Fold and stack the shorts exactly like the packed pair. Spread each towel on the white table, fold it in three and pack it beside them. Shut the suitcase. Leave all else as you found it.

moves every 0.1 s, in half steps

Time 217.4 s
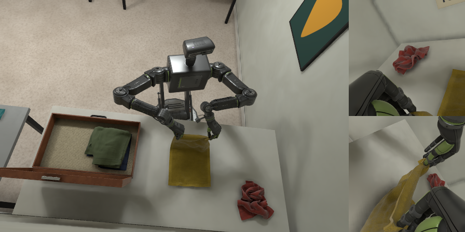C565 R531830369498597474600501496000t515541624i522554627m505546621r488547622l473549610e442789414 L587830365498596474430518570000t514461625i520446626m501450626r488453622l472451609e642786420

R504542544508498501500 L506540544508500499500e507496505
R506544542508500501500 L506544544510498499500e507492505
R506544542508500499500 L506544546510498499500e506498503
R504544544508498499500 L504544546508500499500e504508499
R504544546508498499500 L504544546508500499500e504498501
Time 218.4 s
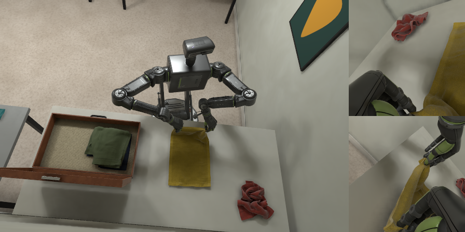C565 R533856392499599489600501498000t515541624i522555627m505546621r488547622l473549610e438798416 L589856389499599488430508571000t514461625i520446626m501450626r488453622l472451609e644788420

R503542540508498499500 L505542538508500499500
R505540538506500499500 L505542536508500499500
R507540533506500499500 L505540534508500501500
R504540532506500499500 L502538532508500501500
R504538528506500499500 L502538528506500499500
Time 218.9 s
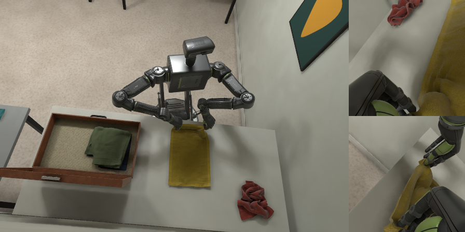C565 R534868401500600495600500498000t515541624i522555627m505547621r488547622l473549610e438803415 L590867398500600496430503571000t514461625i520446626m501450626r488453622l472451609e644796419

R503534526506500501500 L503536526506500499500e495518495
R503532524 L503532524e497516496
R503530520504500499500e504506497 L503530520504500499500e493518495
R502528518e503508494 L502528518
R502522514502500500500 L502522514502500500500
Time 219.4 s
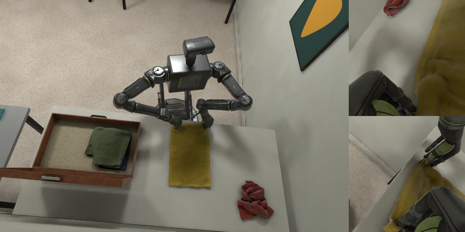C565 R534876407500600499600500498000t515541624i522555627m505547621r488547622l473549610e439806414 L590876404500600499430501571000t514461625i520446626m501450626r488453622l472451609e643801417

R501514510 L501514510
hold
hold
hold
R500496502 L506492501500498500500
R500494502500502500500 L510486501
